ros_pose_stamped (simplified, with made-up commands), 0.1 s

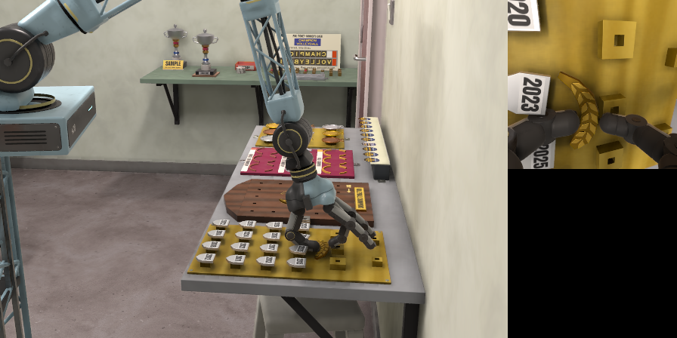R 726 -35 15, 29 -7 -96, 93 -23 30, 21, tips 0 -26 158, 30 105 172, 0 18 160, -30 105 172. Base. Camera 469 -1408 651, 6 95 -30, 100 -7 0
pose: {position: {x: 0.7262, y: -0.0354, z: 0.0148}, orientation: {x: 0.777, y: 0.611, z: 0.092, w: 0.118}}
gripper: {position: 0.0206}
thumb: {thumb_x: 0.0000, thumb_y: -0.0260, thumb_z: 0.1582}
index: {index_x: 0.0303, index_y: 0.1047, index_z: 0.1717}
middle: {middle_x: 0.0000, middle_y: 0.0179, middle_z: 0.1604}
ring: {ring_x: -0.0303, ring_y: 0.1045, ring_z: 0.1716}
base: {forward: 0.0000, left: 0.0000, turn_left: 0.000}

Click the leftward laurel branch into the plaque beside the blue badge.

pose: {position: {x: 0.7244, y: -0.0394, z: 0.0137}, orientation: {x: 0.788, y: 0.592, z: 0.103, w: 0.137}}
gripper: {position: 0.0213}
thumb: {thumb_x: 0.0000, thumb_y: -0.0265, thumb_z: 0.1584}
index: {index_x: 0.0303, index_y: 0.1045, index_z: 0.1720}
middle: {middle_x: 0.0000, middle_y: 0.0184, middle_z: 0.1602}
ring: {ring_x: -0.0303, ring_y: 0.1044, ring_z: 0.1717}
